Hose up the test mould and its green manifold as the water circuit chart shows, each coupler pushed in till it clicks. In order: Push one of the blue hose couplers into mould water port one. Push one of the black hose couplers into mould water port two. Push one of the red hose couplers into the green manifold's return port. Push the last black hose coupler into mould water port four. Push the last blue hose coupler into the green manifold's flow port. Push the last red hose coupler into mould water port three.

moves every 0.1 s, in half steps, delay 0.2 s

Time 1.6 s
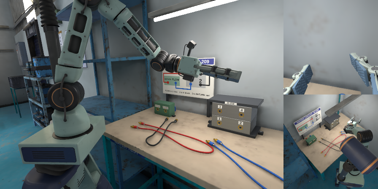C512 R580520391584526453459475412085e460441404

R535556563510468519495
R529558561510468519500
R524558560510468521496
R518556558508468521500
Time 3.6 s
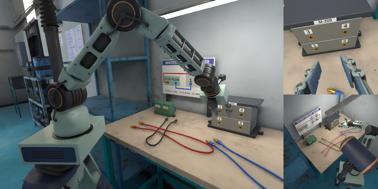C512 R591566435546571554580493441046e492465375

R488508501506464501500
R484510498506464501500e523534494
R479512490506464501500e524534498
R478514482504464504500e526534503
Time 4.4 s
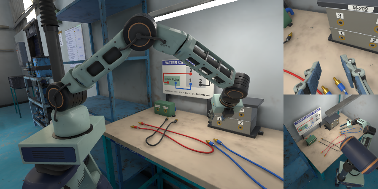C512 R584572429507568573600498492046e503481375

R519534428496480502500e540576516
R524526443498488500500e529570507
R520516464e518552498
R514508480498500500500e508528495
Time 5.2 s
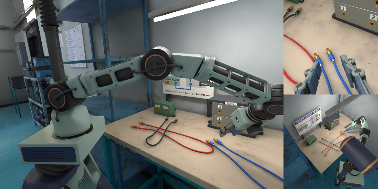C512 R588580412493570571600500510046e512501377

R499506508
R498516516500498500500e506506515
R497532532500494500500e511518529
R497546545500492500500
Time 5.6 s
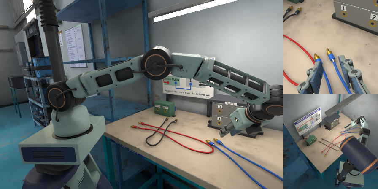C512 R588582413492570571599500511031e513501378

R495554547500492500500
R494554541500494500500
R495544531
R498532518
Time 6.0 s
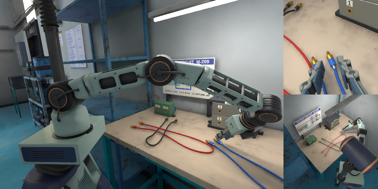C512 R587594424488570571599500517031e516509384

R499522512500500498500
R499518508
R499514506
R499514506500500500469
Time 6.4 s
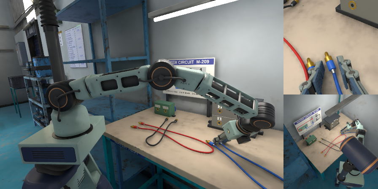C512 R587597426488570571599499517031e516511385

hold
hold
hold
hold
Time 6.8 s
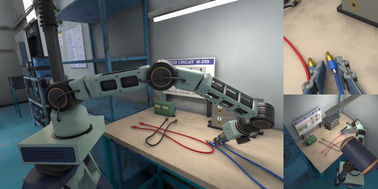C512 R586597426488569571599500517016e516511385

hold
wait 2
R505500506
R505482510
R501450514
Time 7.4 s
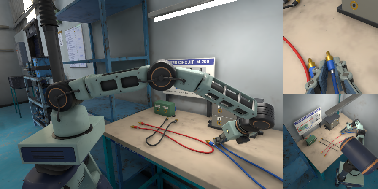C512 R586597426488570571599500517015e516511385

R497420514500502500500
R500404516500510502500
R500404520502520502500
R500414518506528501500
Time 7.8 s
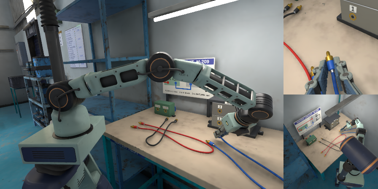C512 R587582430491570571599500513015e513497387

R500422516510534501500
R500428516514534501500
R500428518514534499500e448426487
R500428522510534499500e441424498
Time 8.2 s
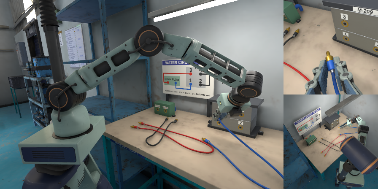C512 R587566433506566575600500492015e504477386

R499436528504536500500e441426512
R498474536498534500500
R496518541494534503500
R497550532490536505500
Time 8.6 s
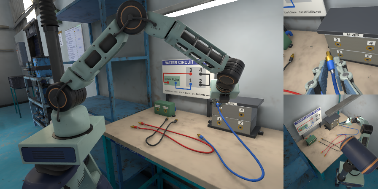C512 R587553440530561573593500463015e492462388

R498564520489536507500
R497570514489534507500
R497574514491534507500
R497578514492528505500
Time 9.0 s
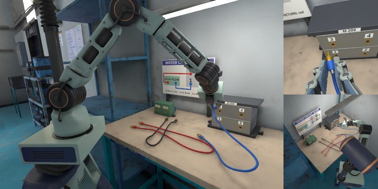C512 R586566445544568558579500439015e490460394

R498582516496522502500
R504574520498514502500
R511560525
R517536526
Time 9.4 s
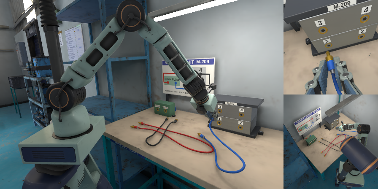C512 R586581448551571548569500427015e497467394

R518518520
R511504513
hold
R502498502
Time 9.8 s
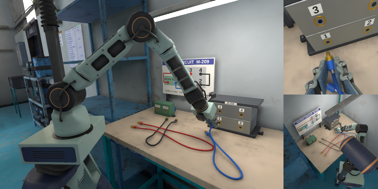C512 R589589453551572548568500427015e501472396

hold
R500500500
R500500500
R506500501502502498500
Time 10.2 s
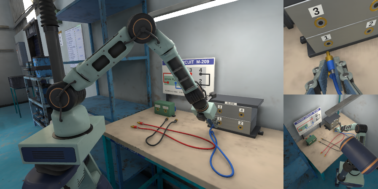C512 R589588454551571548568500427015e501472396

R512500503
R517502504502502498500
R516502502
hold
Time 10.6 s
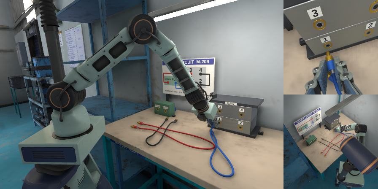C512 R592589454553570548567500426015e502473397

R502498500
R500498500
hold
R500500502
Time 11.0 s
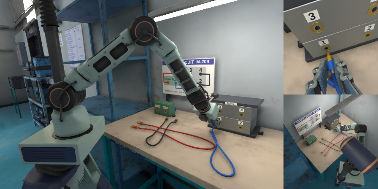C512 R593589454553570548567500426015e502474397

R503498506
R507496511498500502500
R511498511
R511498507
R507502507
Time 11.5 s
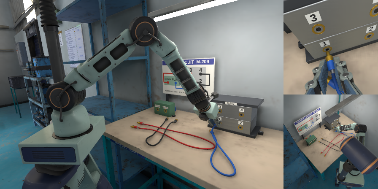C512 R594588456552571547567500426015e503475396

R507502509
R509500511
R514498515
R520496522
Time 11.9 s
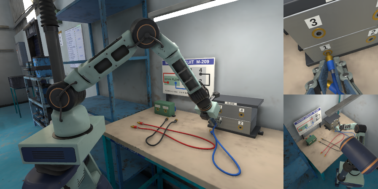C512 R595589457552571547567500426015e504476397

R525494528
R527492529
R532492535
R529492531
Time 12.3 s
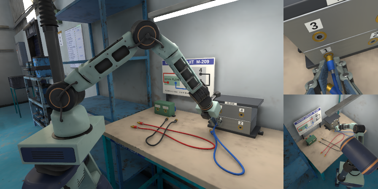C512 R597589459551572546567500426015e504477403

R523490526
R514492515
R502494504
R496494496
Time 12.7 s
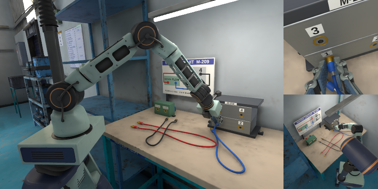C512 R598589460551573546567500426016e504477404

R491496493
R491496493
R491496493
hold
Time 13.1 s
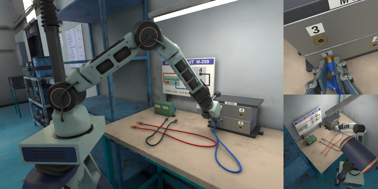C512 R598589460552571547567500426015e505478398

hold
R491496491500500500521
hold
hold
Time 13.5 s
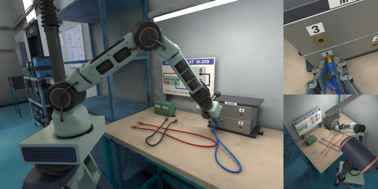C512 R598589460552571548568500426016e505478398

hold
hold
R500500500
R498498498
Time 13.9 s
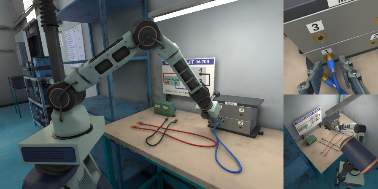C512 R597588459552571548567500426036e504477397

R493490493
R484478486
R469458475
R452444469
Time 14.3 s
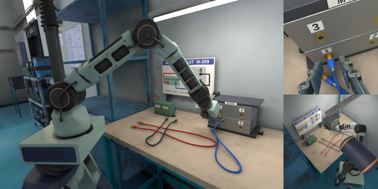C512 R595586457553571547567500426036e503474396

R437434478500498500500
R427434498502492500510
R420440522504486498500
R418454543506484497500
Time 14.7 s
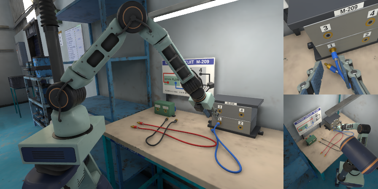C512 R580570454552570550570500428039e490460393

R415474557506482497500
R414496565504480498500
R418516565500480500500
R422532562498482502500
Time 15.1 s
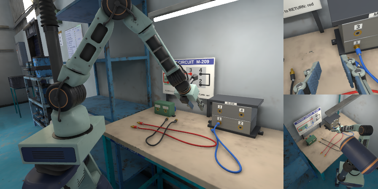C512 R562566466546567559579500438046e481452396

R422546560496482504500
R425552556494484505500
R433554551496488502500e508512557
R442550544498490502500e502512574
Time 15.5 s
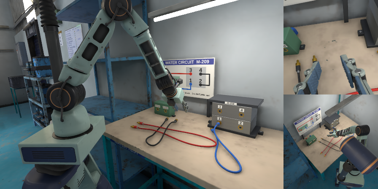C512 R548574478538569561585500448046e482453404

R461534530e495508567
R478520518e493504545
R489510507
hold
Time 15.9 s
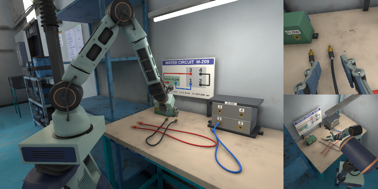C512 R539582485535570562587500451046e482455418

hold
hold
R505506508500500500488
R512512515e506512523
R521524528e509524547
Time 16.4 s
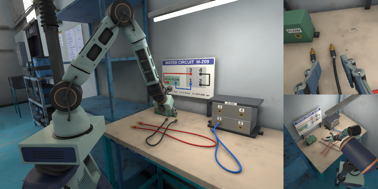C512 R538583485535570562587500451046e482456419

R524532540502502498500e512534559
R526540541e516540559
R524540534e514540557
R517534524e511534545
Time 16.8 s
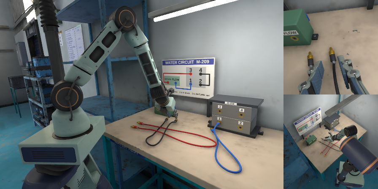C512 R543589492535569563587500451034e485463430

R510528517
R507520509
R503516506e500516520
R500508504
